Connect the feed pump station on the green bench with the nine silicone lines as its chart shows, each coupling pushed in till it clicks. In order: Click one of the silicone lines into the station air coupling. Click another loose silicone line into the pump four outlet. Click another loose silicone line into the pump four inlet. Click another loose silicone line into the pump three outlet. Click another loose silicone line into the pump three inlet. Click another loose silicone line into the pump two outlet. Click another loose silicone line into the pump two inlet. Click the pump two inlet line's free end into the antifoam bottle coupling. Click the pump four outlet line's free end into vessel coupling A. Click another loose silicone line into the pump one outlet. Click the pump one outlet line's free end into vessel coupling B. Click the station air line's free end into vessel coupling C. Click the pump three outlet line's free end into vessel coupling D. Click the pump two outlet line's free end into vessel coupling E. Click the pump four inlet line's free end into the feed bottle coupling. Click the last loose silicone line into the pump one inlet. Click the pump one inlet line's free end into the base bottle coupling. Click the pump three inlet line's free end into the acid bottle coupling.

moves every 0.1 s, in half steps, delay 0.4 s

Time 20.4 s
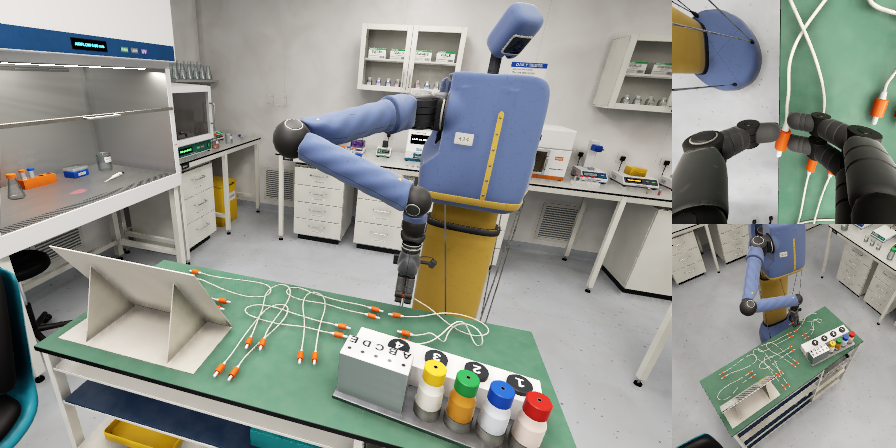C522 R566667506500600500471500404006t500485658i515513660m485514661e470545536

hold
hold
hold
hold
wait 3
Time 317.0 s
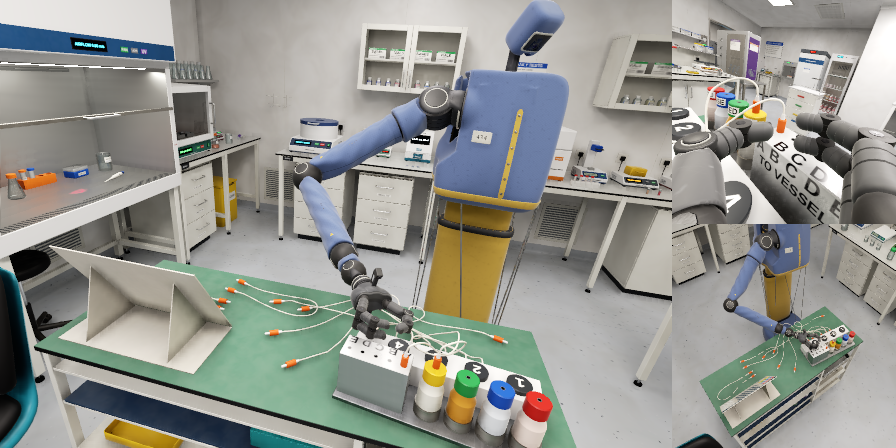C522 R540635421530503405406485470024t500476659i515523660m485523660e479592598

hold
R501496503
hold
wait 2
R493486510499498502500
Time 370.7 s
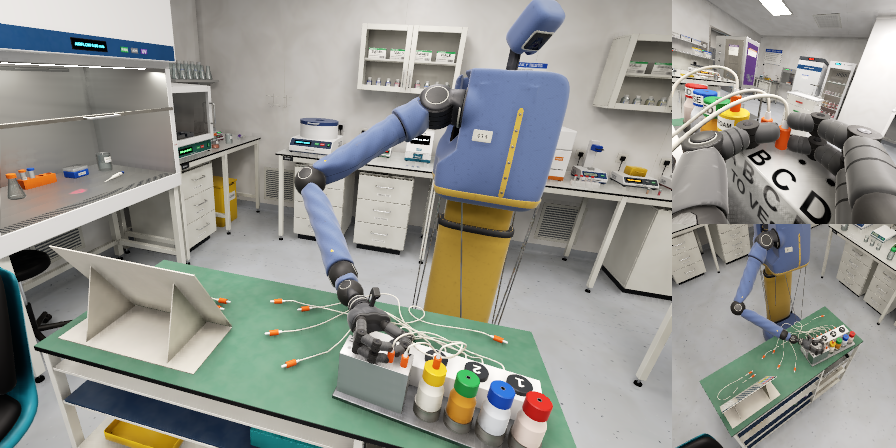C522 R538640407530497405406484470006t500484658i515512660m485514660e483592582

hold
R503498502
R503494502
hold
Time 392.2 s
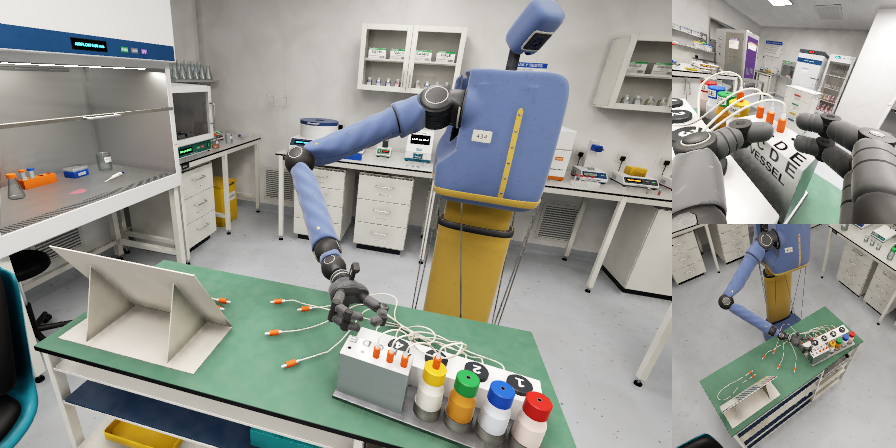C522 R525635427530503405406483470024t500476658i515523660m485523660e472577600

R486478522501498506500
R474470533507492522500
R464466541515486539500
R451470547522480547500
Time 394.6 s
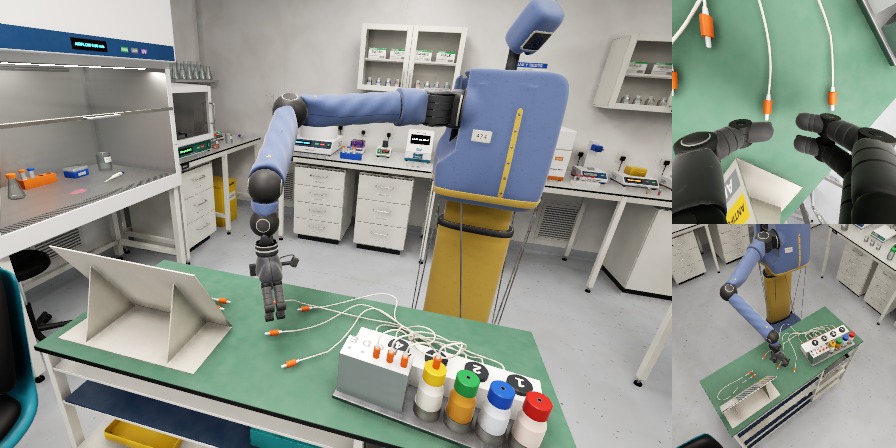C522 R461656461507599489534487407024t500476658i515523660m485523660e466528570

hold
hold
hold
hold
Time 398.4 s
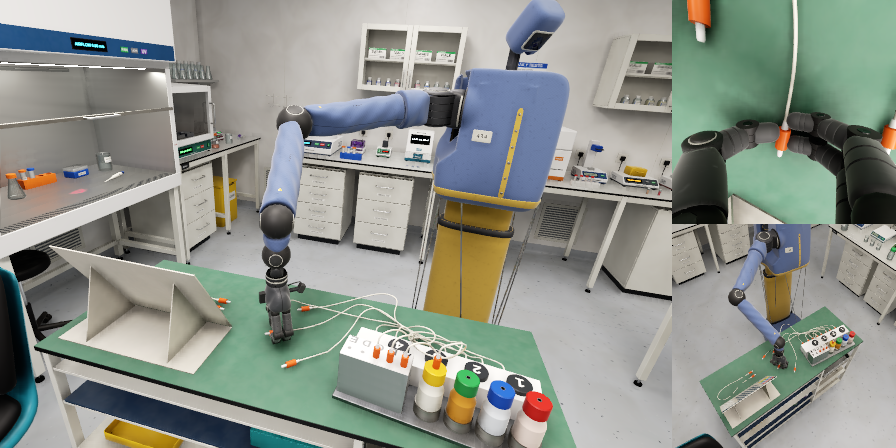C522 R466677466500600500540500408007t500484658i515512660m485514659e470536560

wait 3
R502494501
R502486501
R503476502
R503464502
R502460501
R503458499
R504468500
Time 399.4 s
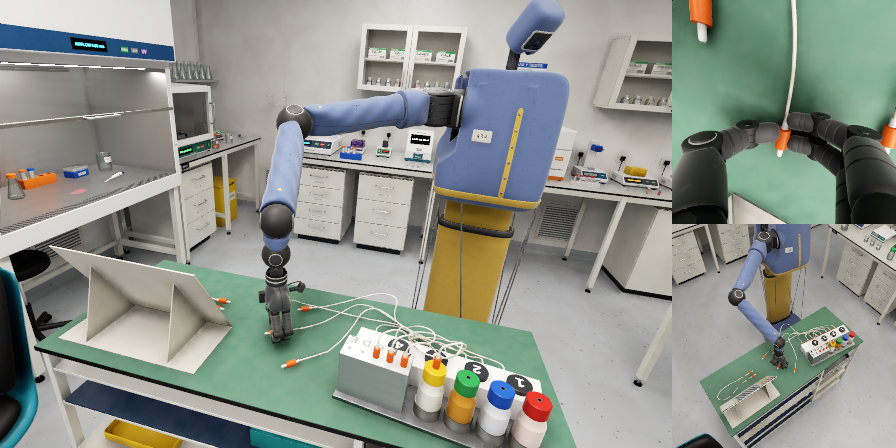C522 R466676466500600500540500408006t500484658i515512660m485514660e470536561

R503482499
hold
hold
hold
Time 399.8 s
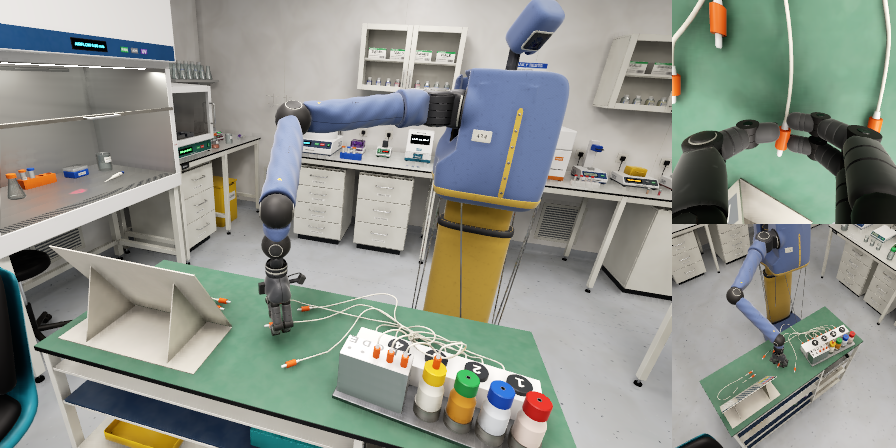C522 R465670466500600500540500408006t500484658i515512660m485514660e469533563

hold
hold
R504496505
hold
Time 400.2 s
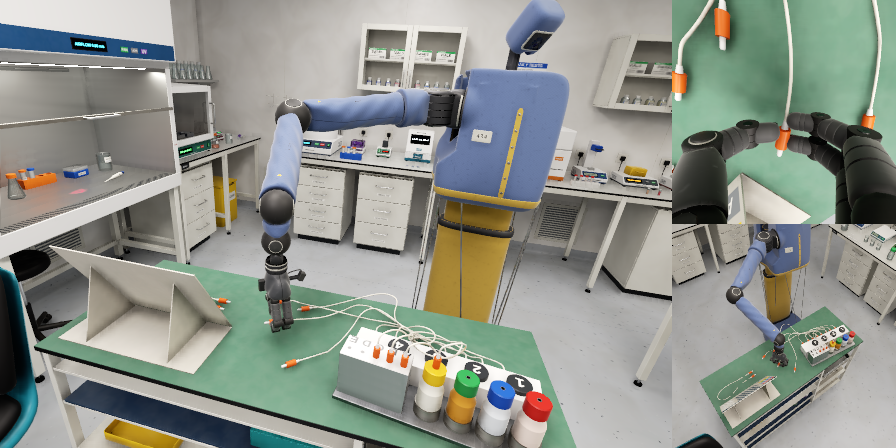C522 R466667466500600500540500408006t500484658i515512660m485514660e469532563

hold
hold
R503480499
R506462499497502498500
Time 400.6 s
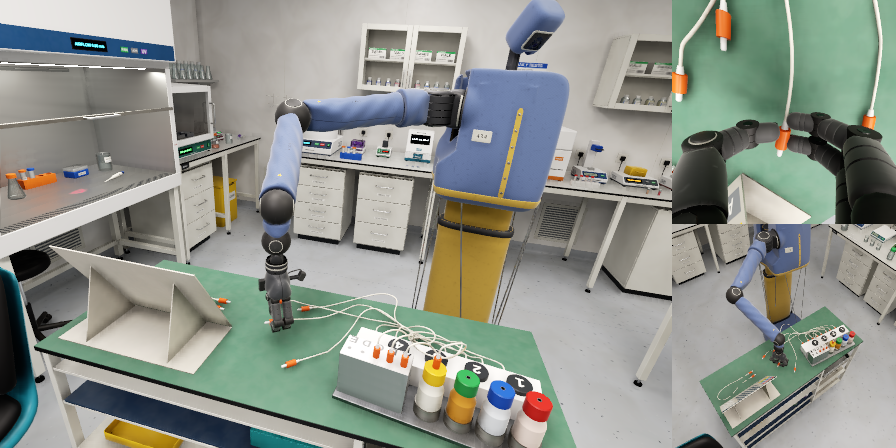C522 R466667466500600500540500408006t500484658i515512660m485514660e468532563

R518448490483514494500e483488548
R535444480468528487500e474498581
R548442469461536479500e475508591
R556448465460538474500
R560452458460536469500
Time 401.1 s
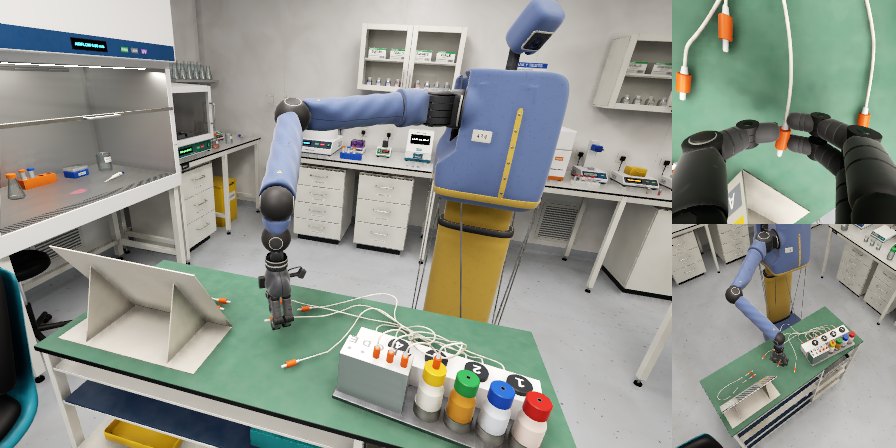C522 R466664466501600499539499408006t500484658i515512660m485514660e468530565

R560456458461536468500
R559456457462536463500
R559456460464534460500
R558458462465532458500e498532554
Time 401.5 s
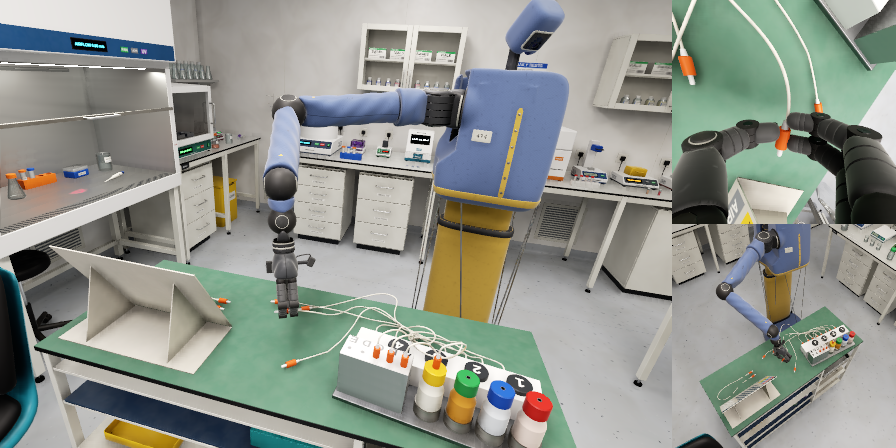C522 R475653459510596473515472405006t500484658i515512660m485514660e463530583

R558458462464530456500e500530548
R558460462466528454500
R558462462468526453500
R558466462471524450500
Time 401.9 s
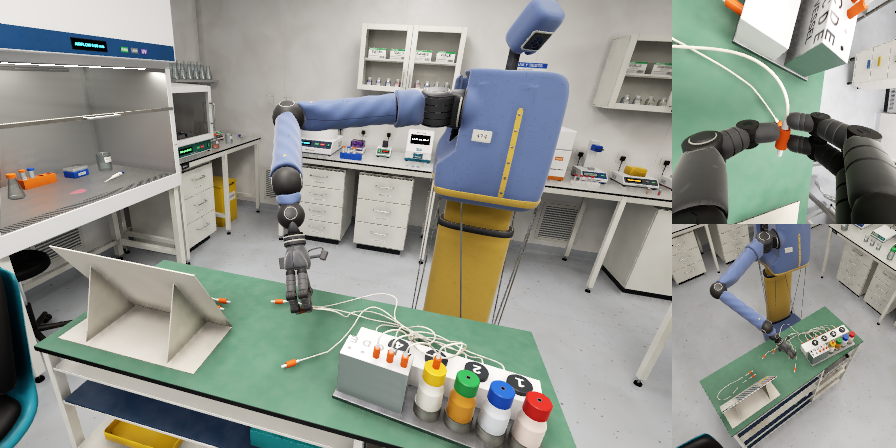C522 R488644449521582446481449416006t500484658i515512660m485514660e461537598

R558466462470522447500
R559470460470520447500
R560474458470520447500e518572483
R557482456471518445500
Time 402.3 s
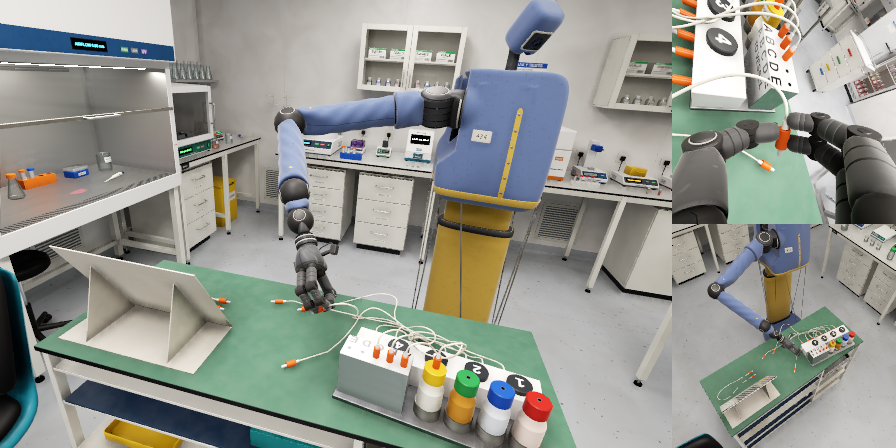C522 R500636439529559425447445436006t500484658i515512660m485514660e462544605

R553490451473514447500
R546506444475512450500
R535520442478510457500
R526524453486506474500e539574451
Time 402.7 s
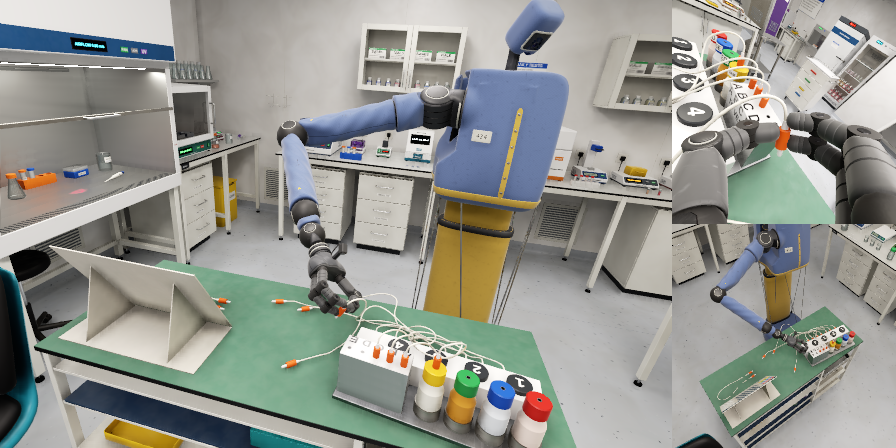C522 R512629430534530411420460456006t500484658i515512660m485514660e464556605

R517520466e525540461
R509506482e514520475
Re505510492
R503498502
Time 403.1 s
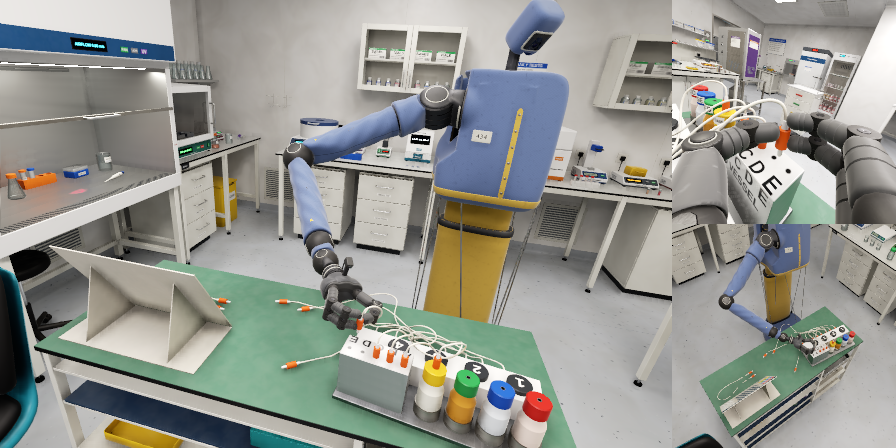C522 R520628419532506405407482467006t500484658i515512660m485514660e472576595

hold
hold
hold
R503498499
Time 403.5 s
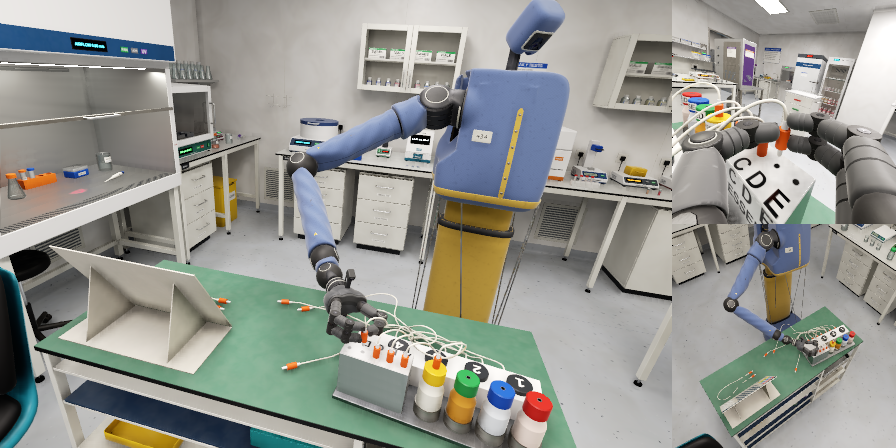C522 R523632413531499405405488470006t500484658i515512660m485514660e475580590

R504498498
hold
hold
hold
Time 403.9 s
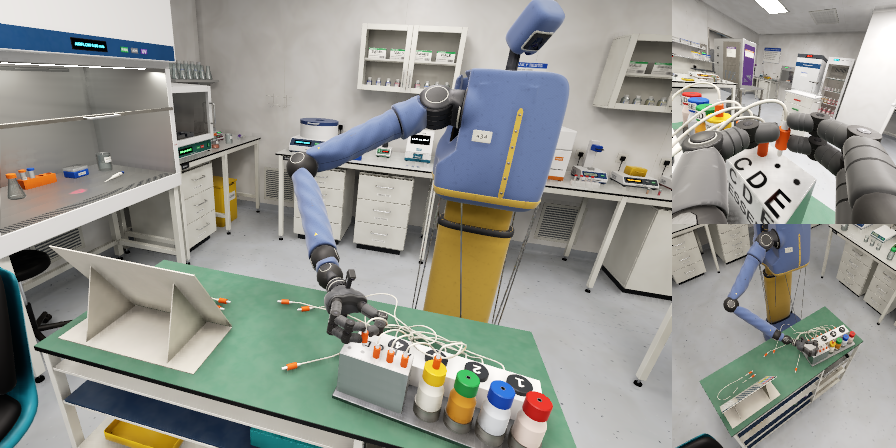C522 R523632413531499405405488470006t500484658i515512660m485514660e475581590

R501504503501500498500
R500510504502502497500
R502514504
R503512502
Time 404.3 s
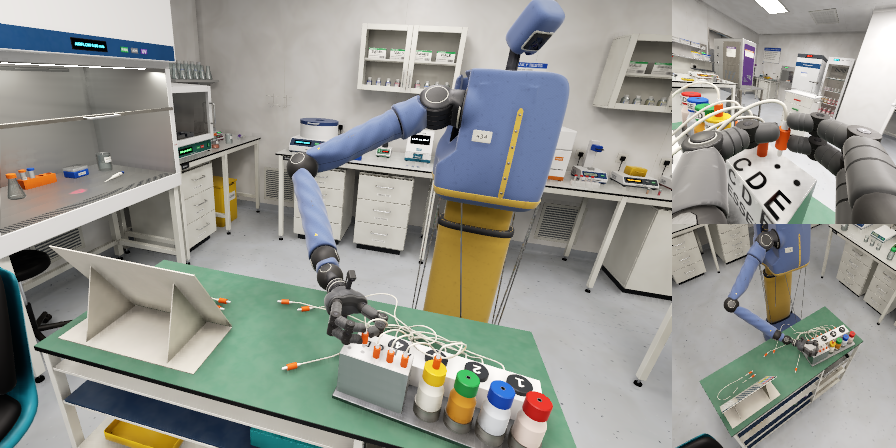C522 R523632413531499405405488470006t500484658i515512660m485514660e475581590

R504510500
R502508501
R502508501500500500500
R502506501
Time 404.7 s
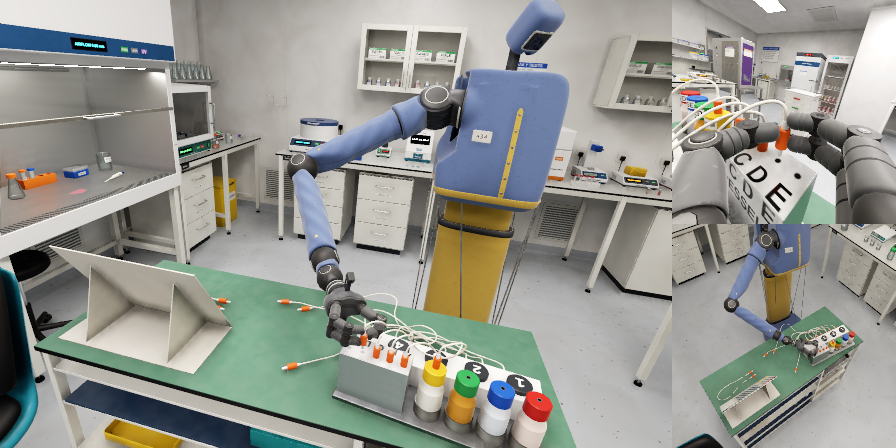C522 R523635413530500405405490470006t500484658i515512660m485514660e476582590

hold
hold
hold
R504504500500500504500
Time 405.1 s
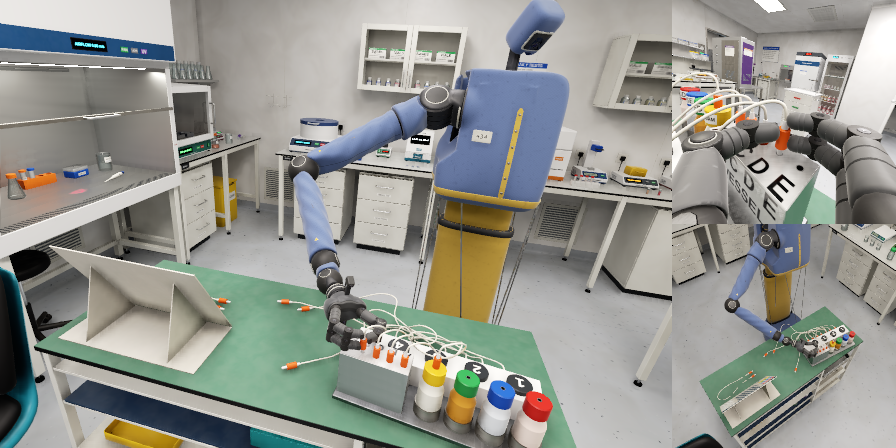C522 R523637413530500405405490470006t500484658i515512660m485514660e476584590

R506510502496500509500
R506512502
R506512502
R504516500
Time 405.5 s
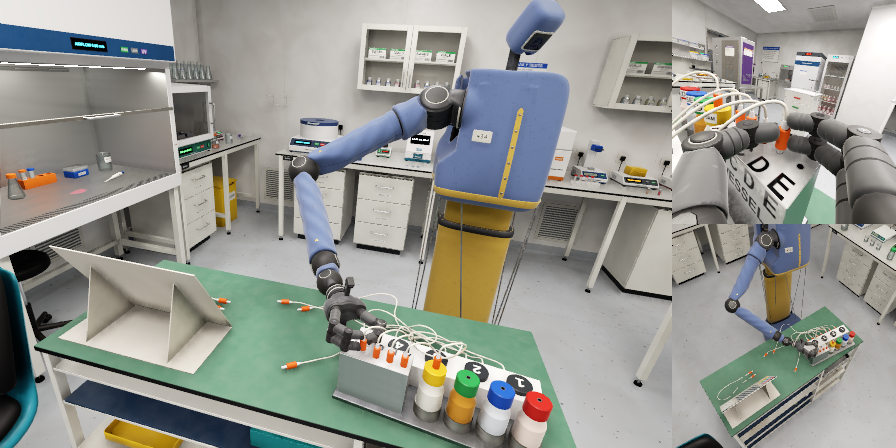C522 R523638413530500405405490470006t500484658i515512660m485514660e477584589

R503518502e504504491
Re502502494
hold
R503506502
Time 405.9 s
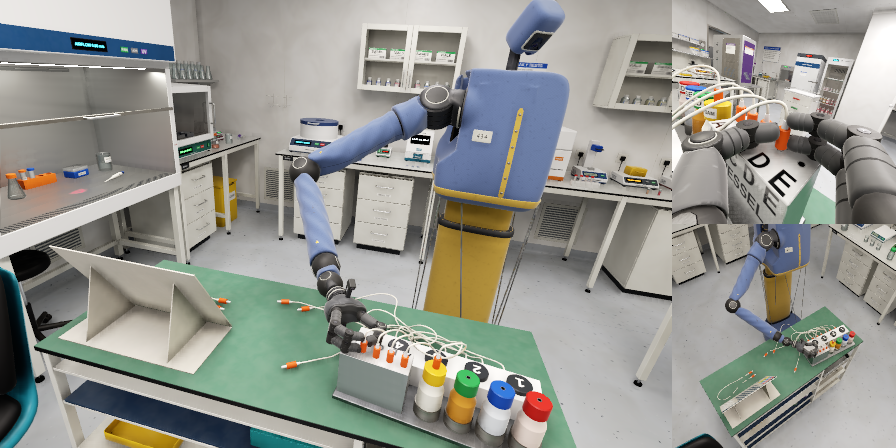C522 R523639413530499405406486471006t500484658i515512660m485514660e477585589

R503500502
hold
hold
R503498502
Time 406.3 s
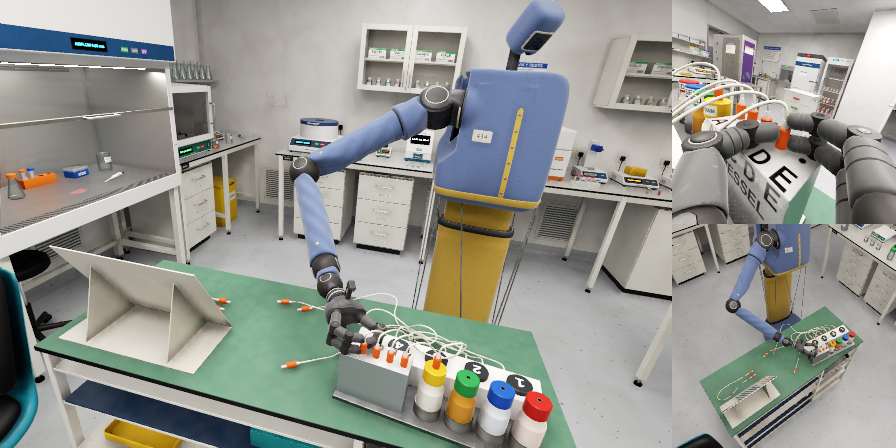C522 R523640413530499405406486471006t500484658i515512660m485514660e477585588

R503494502
hold
Rt500514492i500488494
Rt500513493i500489495m500489495
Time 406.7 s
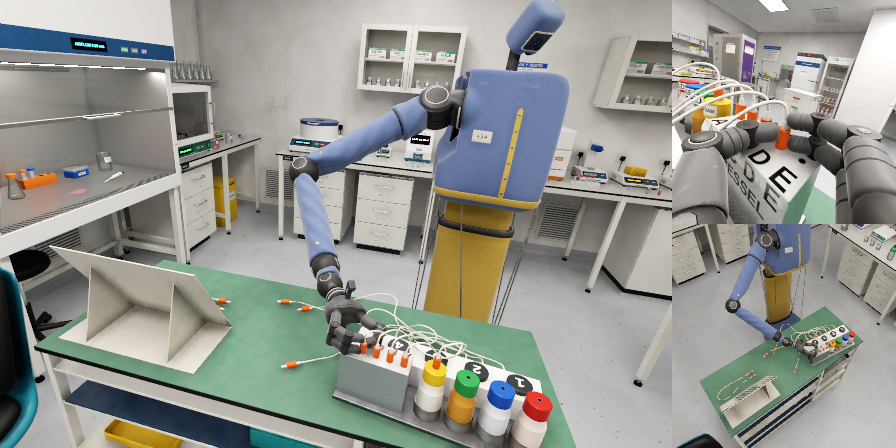C522 R523640413530500405406486471006t500484658i515512660m485514660e477584588

Rt500511494i500491495m500490495
Ri500490495
R504496500t500507495i500495496m500494496
Rt500499499i500504499m500502499
R504498500t500493501i500510500m500508500
R503496502t500492502i500510501m500508500
R501496510t500492502i500508501m500508501
R497494519t500496500i500503500m500503500
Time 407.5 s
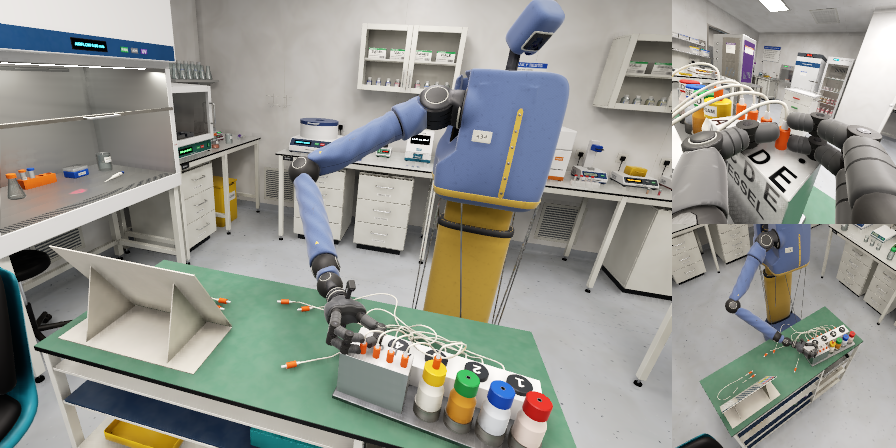C522 R523640413530499405406486471007t500484658i515512660m485514660e477584588

R495490530
R489486538t500501499
R486486548
R488484552
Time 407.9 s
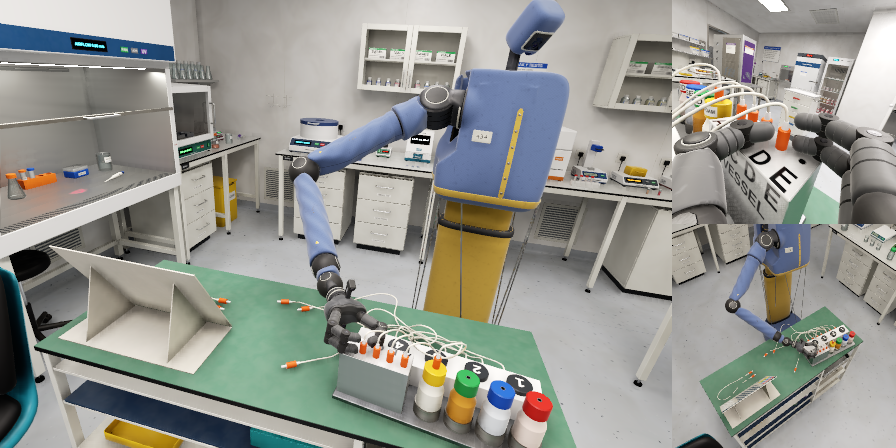C522 R523640414530499405406486471023t500476659i515522660m485522660e477584589

R488486547e486476536
R489486538
R496490521
R502496508
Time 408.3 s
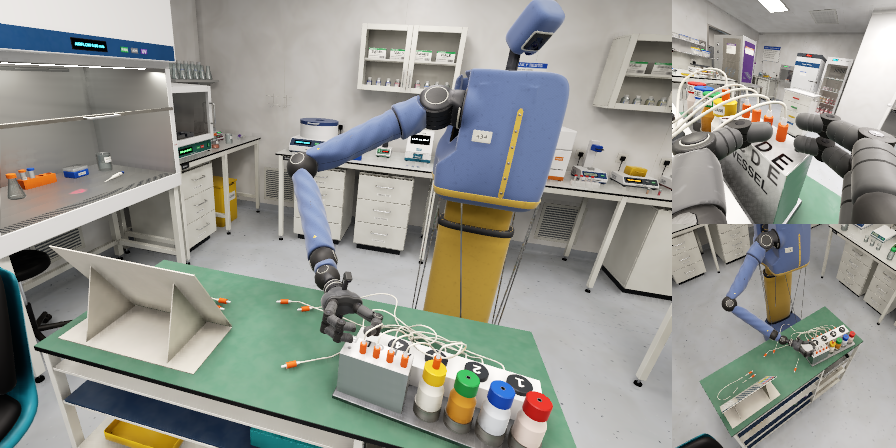C522 R520638422530500405405486471025t500476658i515523660m485523660e474581596

hold
R502498501
hold
hold
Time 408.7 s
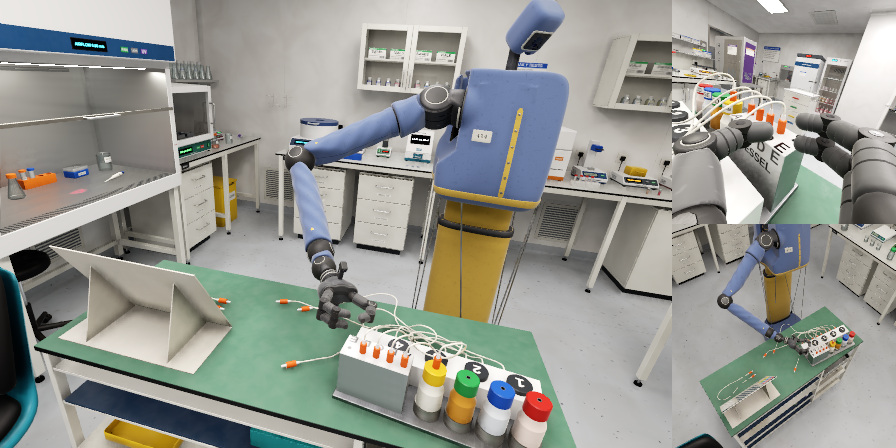C522 R518636430530500405405486471024t500476658i515523660m485523660e472577603

hold
R502496504
hold
hold
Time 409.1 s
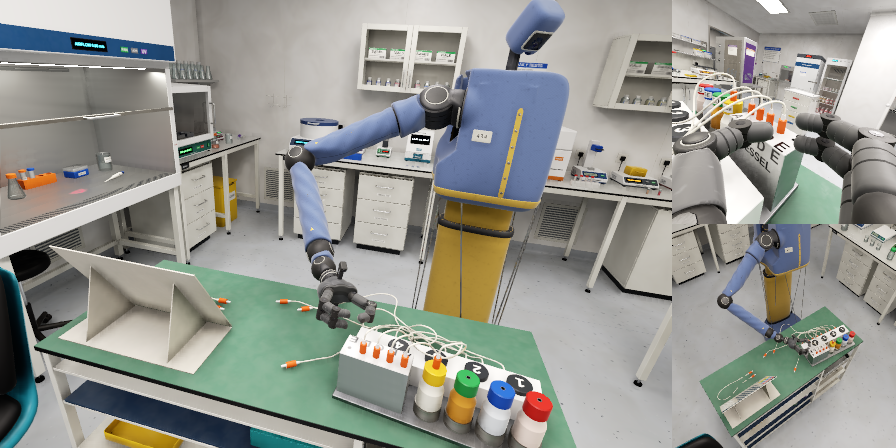C522 R518636430530499405406486470024t500476658i515523660m485523660e472577603

hold
R496486509501500503500
R487474520503498507500
R473462538511492519500
R460458550519484536500
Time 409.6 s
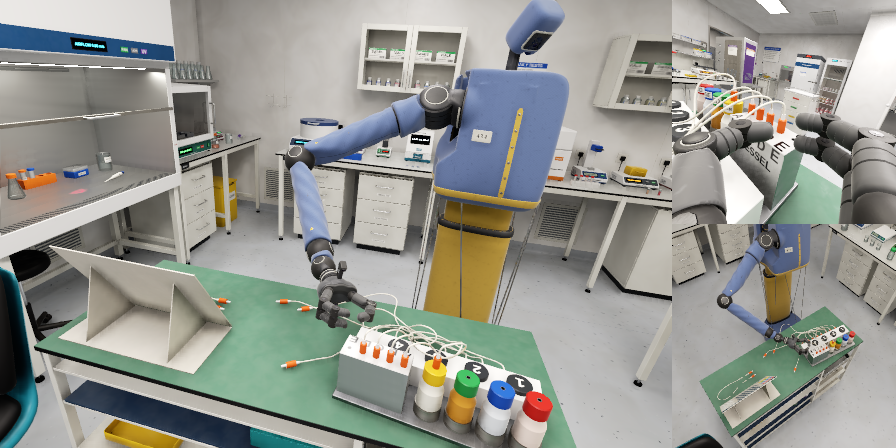C522 R518636430530499405406486471024t500476658i515523660m485523660e472577603

R446464561524480547500
R441478565528478549500
R437488569528476549500
R435494567528476549500e486418536
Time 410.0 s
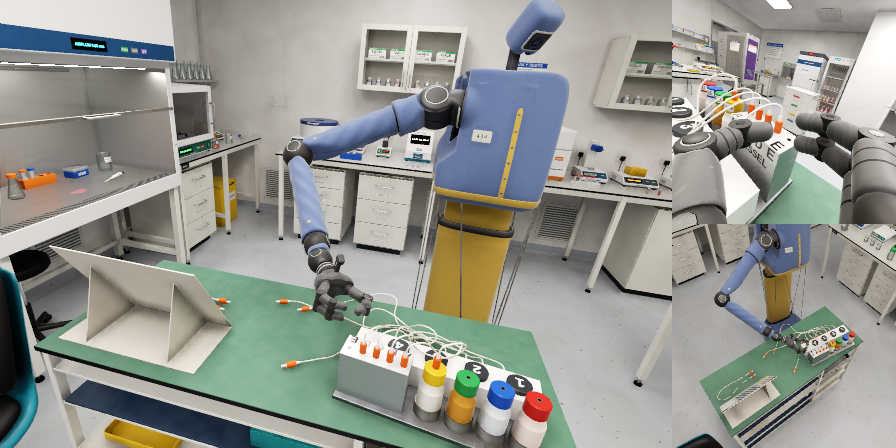C522 R516633433531502405406483469024t500476658i515523660m485523660e469570608

R438504567528474549500e490430527
R439512568529472550500
R443524570531472548500
R445530569532472547500
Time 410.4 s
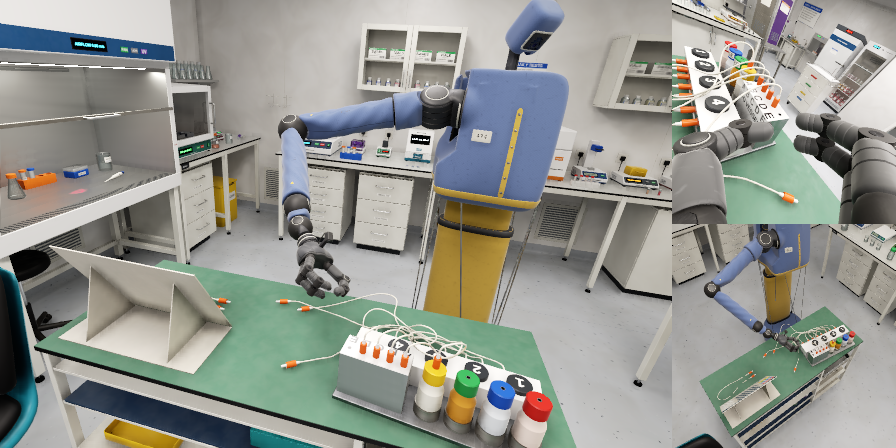C522 R504628446538530412421461453024t500476658i515523660m485523660e463548621

R448534569533470545500
R448534569533470545500
R445536569536470544500
R447538571538468541500e495484449
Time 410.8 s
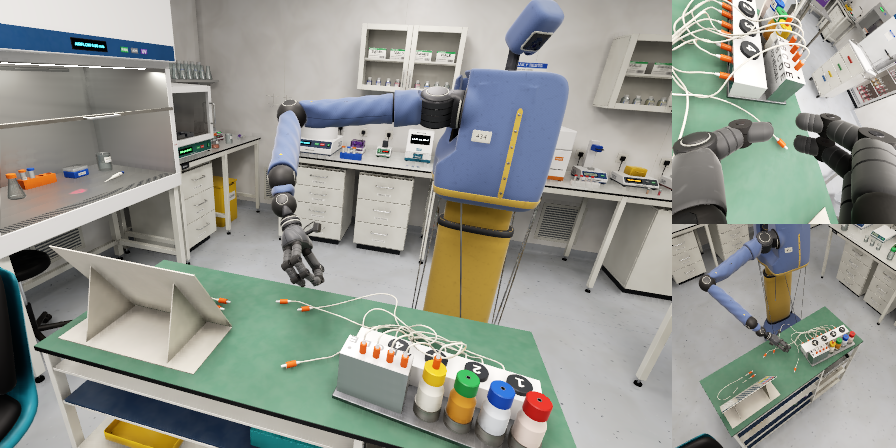C522 R488632463536562430453448429024t500476658i515523660m485523660e461536626

R447540571539468539500e496486440
R444538571540468538500e497492438
R447538571541468532500e499494435
R452536567539470528500e500500433
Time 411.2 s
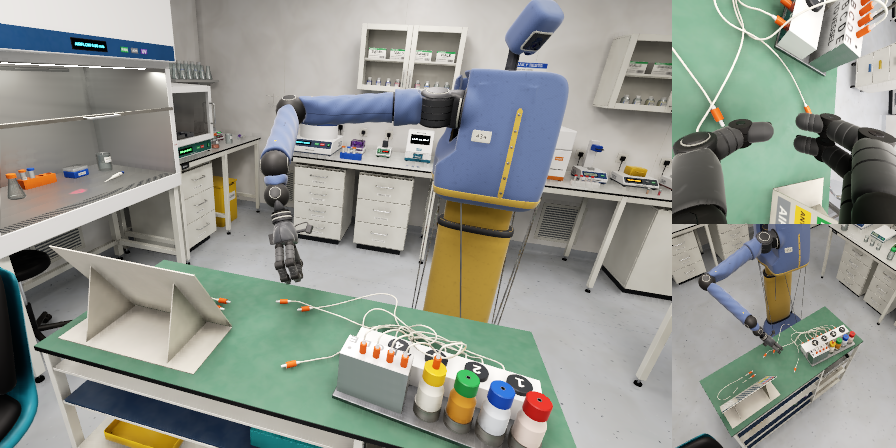C522 R476640479525585454486456411024t500476658i515523660m485523660e460532623

R463524550532478521500
R477516535523486515500
R492506516
hold
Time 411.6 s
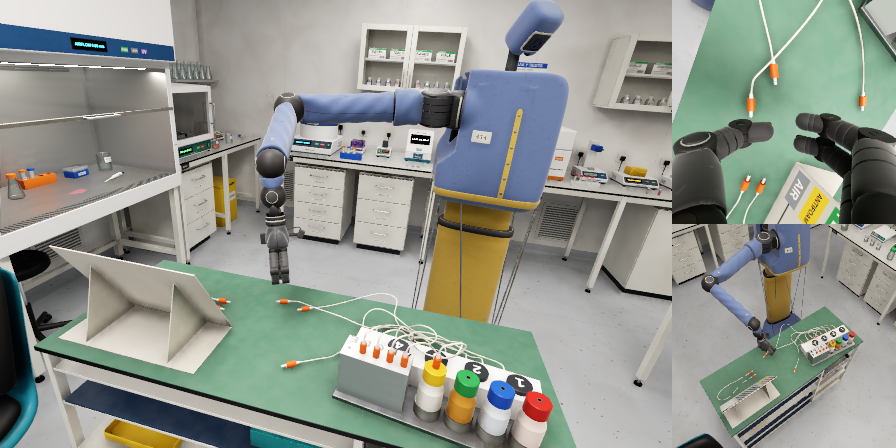C522 R463650495509598483516481403024t500476658i515523660m485523660e460530613

R503498502503500502500
hold
hold
hold
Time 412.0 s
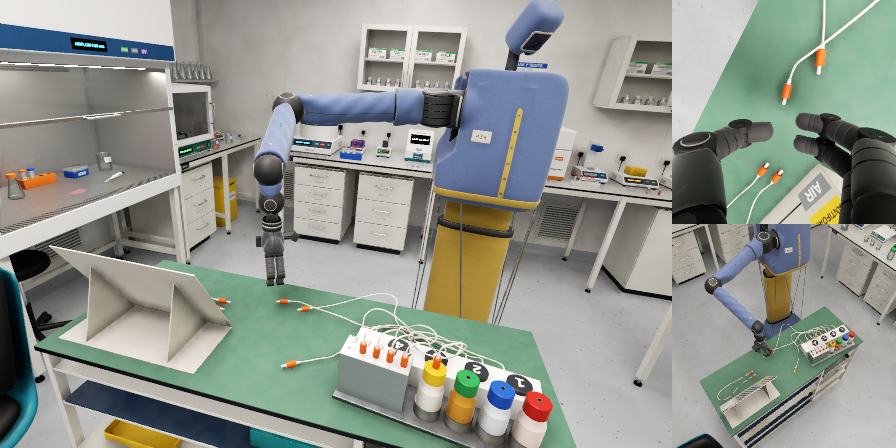C522 R457654503501600499529498404024t500476658i515523660m485523660e460530606

hold
R517518504
R532542506500502500500
R539552506500504500500
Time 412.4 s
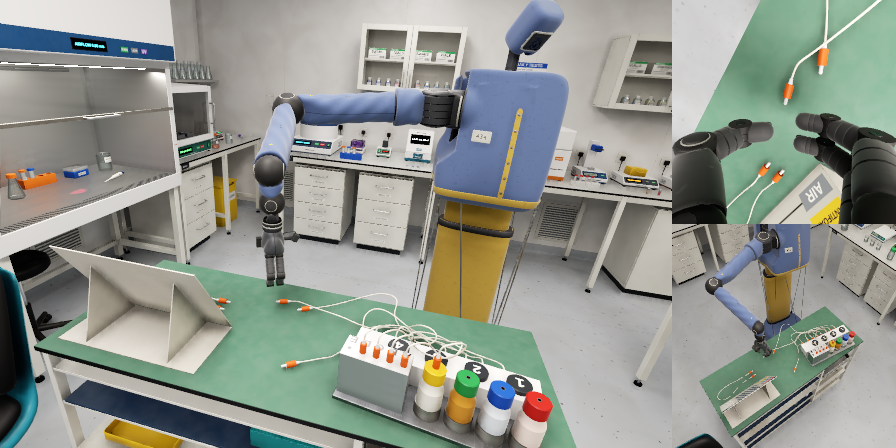C522 R457654503500600500529500404024t500476658i515523660m485523660e460530604

R537552505498504499500
R536550507498504499500
R533548507e503518488
R524540504
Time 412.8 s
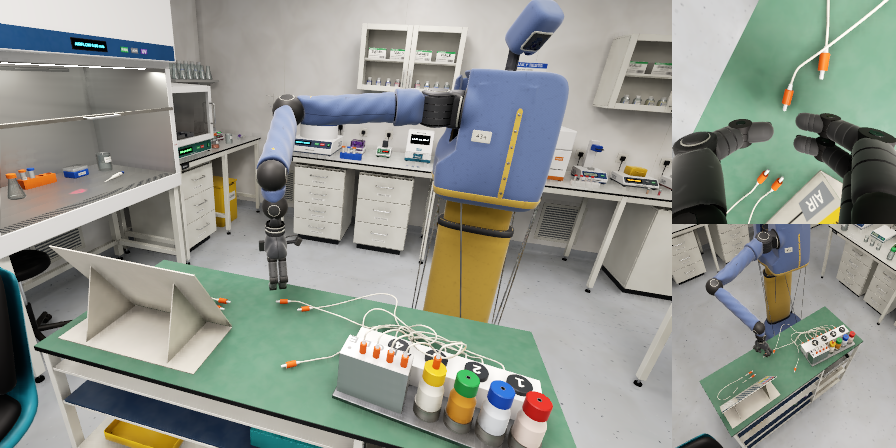C522 R460659504500600501528501404024t500476658i515523660m485523660e460532603

R512532500
R503522502
R502512501
R501506503
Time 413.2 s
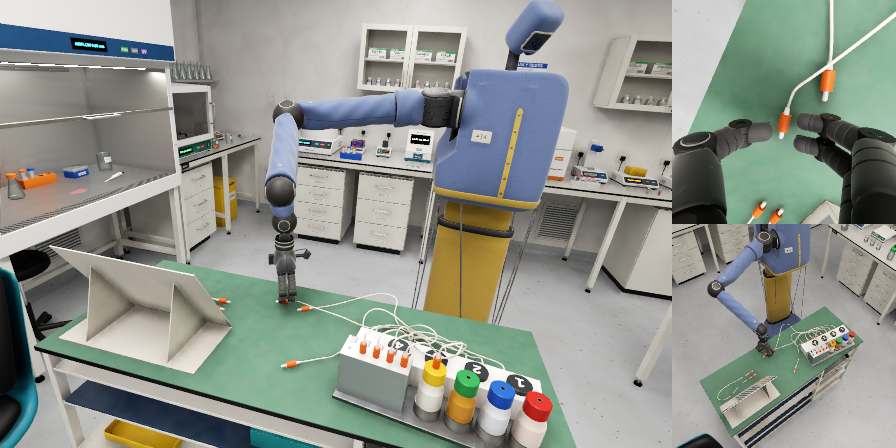C522 R467671505500600500526500403024t500476658i515523660m485523660e461536601

R503502502
R503500502
hold
hold
